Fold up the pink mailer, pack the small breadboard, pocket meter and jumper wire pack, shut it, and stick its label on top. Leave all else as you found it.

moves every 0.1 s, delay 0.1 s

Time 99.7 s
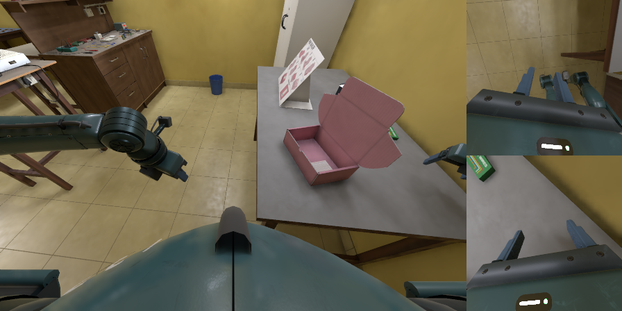C548 R683606334532587538576500435086e633539248 L459594317511596524591500459039e381533284 E500548

B494458536
B494459535
B495459534
B495460534
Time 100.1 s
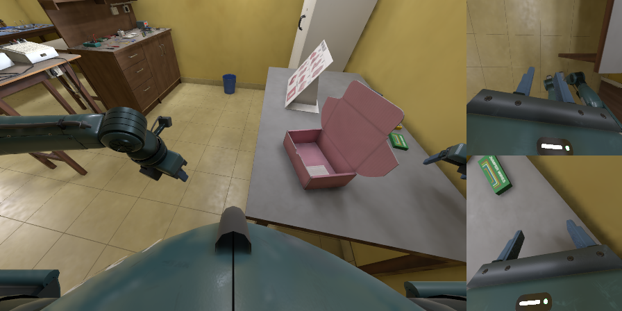C547 R683606334532587538576500435086e633539248 L459594317511596524591500459039e381534284 E500548

B494461534
B494462533
B495463531
B495465529
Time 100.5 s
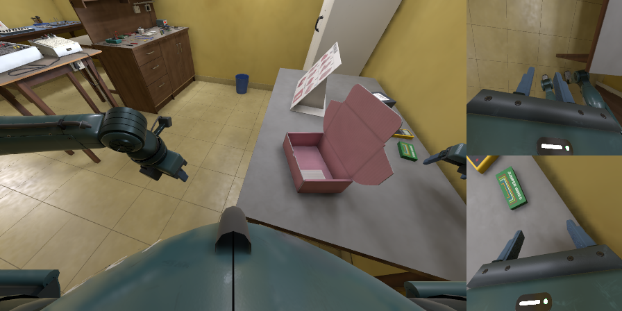C547 R683606334532587538576500435086e633539248 L459594317511596524591500459039e381534284 E500548

B495467528
B495469527
B496471525
B496473523
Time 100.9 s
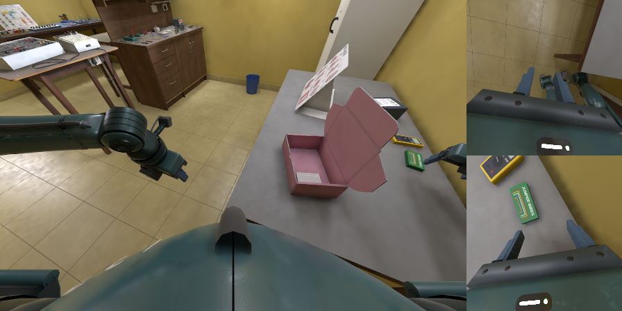C547 R683606334532587538576500435086e633539248 L459594317511596524591500459039e381534284 E500548

B496475521
B496477519
B497480517
B497483515
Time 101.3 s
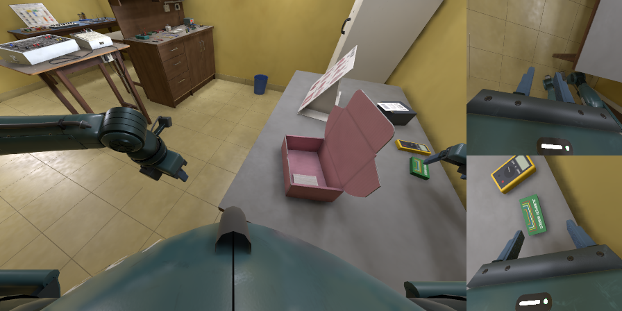C547 R683607334532587538576500435086e633539248 L459594317511596524591500459039e381533284 E500548

B498486512
B498489509
B499492507
B499495505
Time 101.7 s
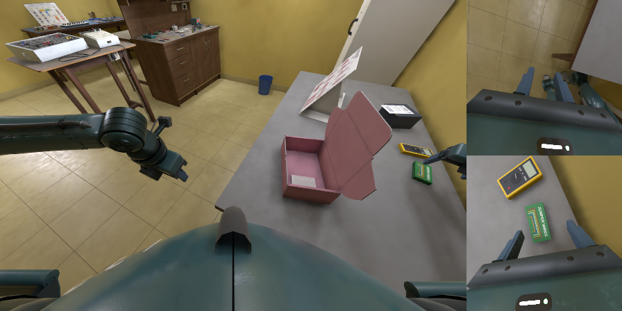C548 R683607334532587538576500435086e633539248 L459594317511596524591500459039e381533284 E500548

hold
hold
hold
hold
